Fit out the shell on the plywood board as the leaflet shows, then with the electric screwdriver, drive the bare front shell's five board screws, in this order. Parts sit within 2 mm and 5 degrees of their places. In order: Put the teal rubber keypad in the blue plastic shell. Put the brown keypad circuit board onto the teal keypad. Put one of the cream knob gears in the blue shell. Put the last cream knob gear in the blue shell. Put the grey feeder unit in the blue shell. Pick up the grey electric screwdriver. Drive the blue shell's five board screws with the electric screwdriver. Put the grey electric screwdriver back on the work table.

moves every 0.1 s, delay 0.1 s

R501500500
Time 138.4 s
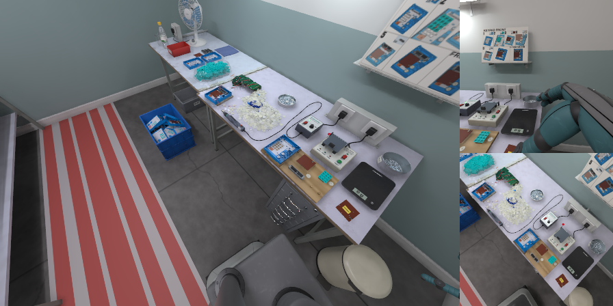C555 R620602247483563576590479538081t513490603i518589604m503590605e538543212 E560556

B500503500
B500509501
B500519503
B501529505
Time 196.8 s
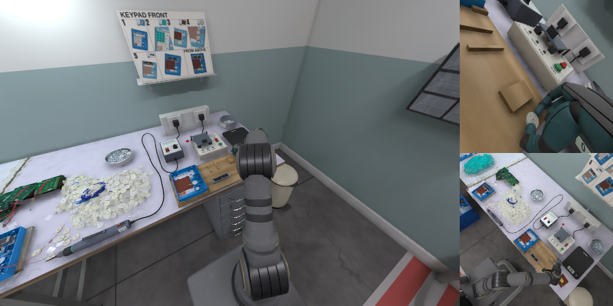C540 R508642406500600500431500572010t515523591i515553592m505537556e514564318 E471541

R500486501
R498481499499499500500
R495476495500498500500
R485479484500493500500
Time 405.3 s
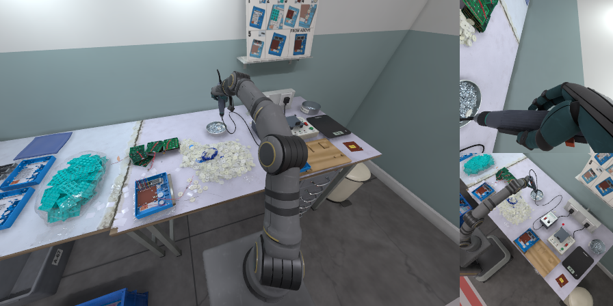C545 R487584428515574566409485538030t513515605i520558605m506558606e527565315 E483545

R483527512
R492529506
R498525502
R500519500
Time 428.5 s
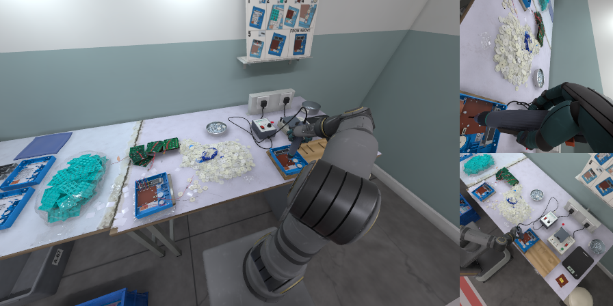C545 R566598368519585549408498539030t514515605i521559606m506559606e532548277 E483545

Rt500520495m499490496
hold
hold
R500498501t500518496
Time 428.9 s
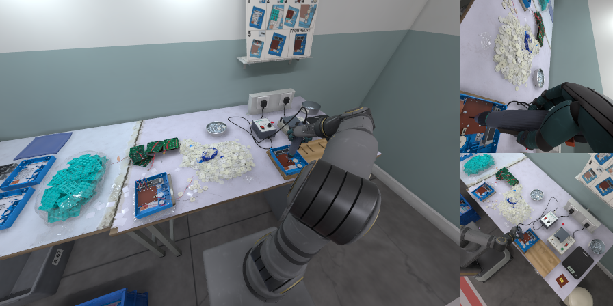C545 R566598368519585549408498539030t513516605i521559606m505558606e532548277 E483545

R500496501t500517497i498490498m501491497
Rt500516497i498491498m501492497
R500497500
hold
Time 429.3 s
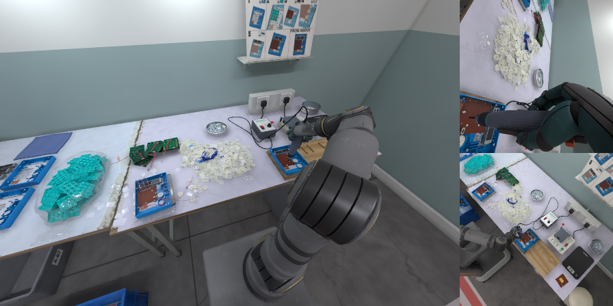C545 R566597368519585549408498539031t513515605i520558606m506558605e532548277 E483545

Rt500516497i499492498
hold
hold
hold
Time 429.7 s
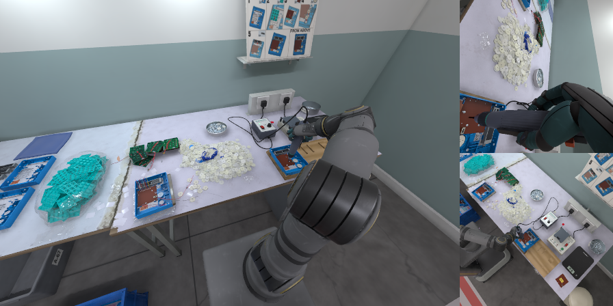C545 R566597368519585549408498539031t513515605i521558606m506558605e532548277 E483545

hold
hold
hold
hold
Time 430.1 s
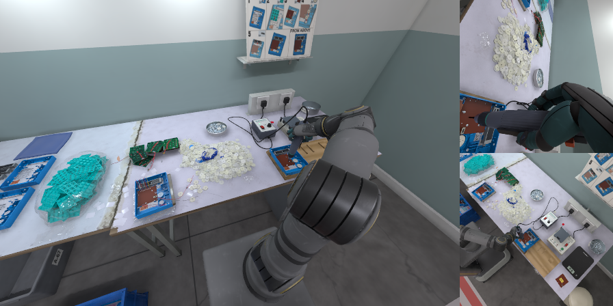C545 R566597368519585549408498539031t513515605i521558606m506558605e532548277 E483545

hold
hold
hold
hold
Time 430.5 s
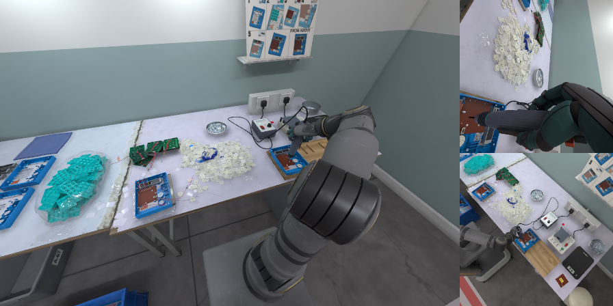C545 R566597368519585549408498539031t513515605i521558606m506558605e532548277 E483545

hold
hold
hold
hold
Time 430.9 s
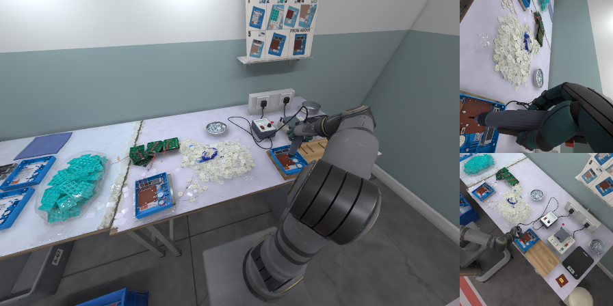C545 R566597368519585549408498539031t513515605i521558606m506558605e532548277 E483545

hold
hold
hold
hold
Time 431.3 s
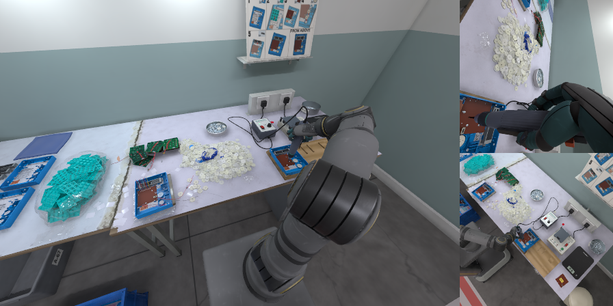C545 R566597368519585549408498539031t513515605i521558606m506558605e532548277 E483545

hold
R500498502499500500500
R501497504498500501500
R502496506497500502500
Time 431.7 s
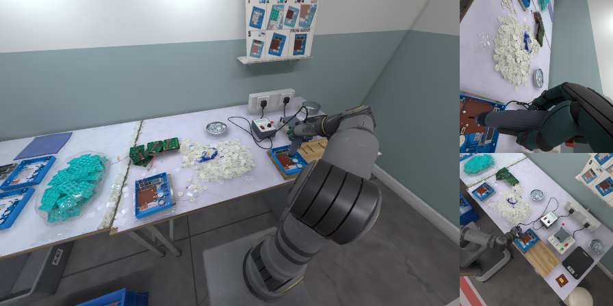C545 R566597368519585549408498539031t513515605i521558606m506558605e532548278 E483545

R503496505496500502500
R501497502496500502500
R499498498496500501500
R498499496496500501500
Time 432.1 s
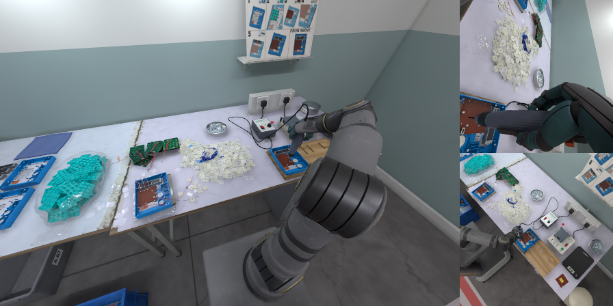C545 R566597369517588545408498539031t513515605i521558606m506558605e535549279 E483545

R498500496497500501500
R499500497
hold
hold
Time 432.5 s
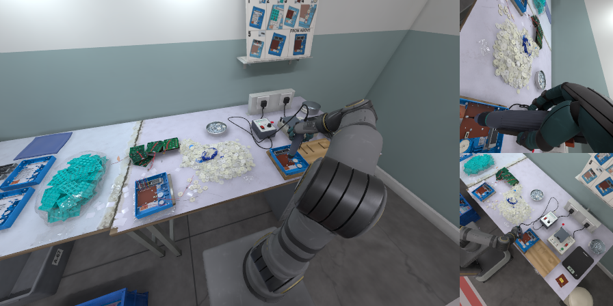C545 R566597368516589542408498539031t513515605i521558606m506558605e535549279 E483545

hold
hold
hold
hold
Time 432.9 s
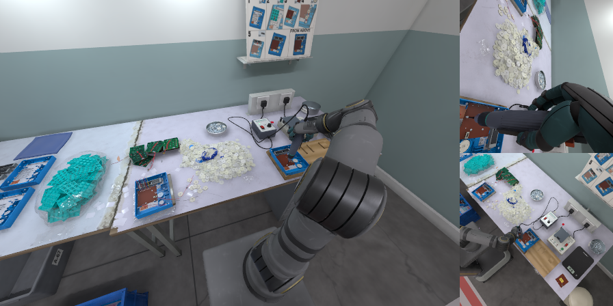C545 R566597368516589542408498539031t513515605i521558606m506558605e535549279 E483545

hold
hold
hold
hold
